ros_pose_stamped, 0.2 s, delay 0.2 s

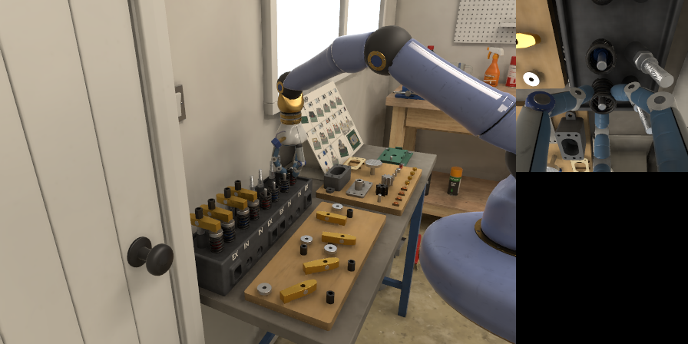R 632 -137 126, -1 -1 -100, 87 -49 0, 24, tips 0 -19 145, 17 10 145, -18 10 145. Base. Camera 141 823 594, 49 -77 -40, -85 -52 -3
pose: {position: {x: 0.6321, y: -0.1371, z: 0.1259}, orientation: {x: 0.862, y: 0.506, z: -0.007, w: 0.003}}
gripper: {position: 0.0240}
thumb: {thumb_x: 0.0000, thumb_y: -0.0191, thumb_z: 0.1453}
index: {index_x: 0.0174, index_y: 0.0102, index_z: 0.1452}
middle: {middle_x: -0.0178, middle_y: 0.0103, middle_z: 0.1453}
base: {forward: 0.0000, left: 0.0000, turn_left: 0.000}

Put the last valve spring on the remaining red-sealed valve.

pose: {position: {x: 0.6322, y: -0.1371, z: 0.1157}, orientation: {x: 0.862, y: 0.506, z: -0.006, w: 0.004}}
gripper: {position: 0.0103}
thumb: {thumb_x: 0.0000, thumb_y: -0.0172, thumb_z: 0.1443}
index: {index_x: 0.0149, index_y: 0.0087, index_z: 0.1437}
middle: {middle_x: -0.0149, middle_y: 0.0083, middle_z: 0.1438}
base: {forward: 0.0001, left: -0.0001, turn_left: 0.000}
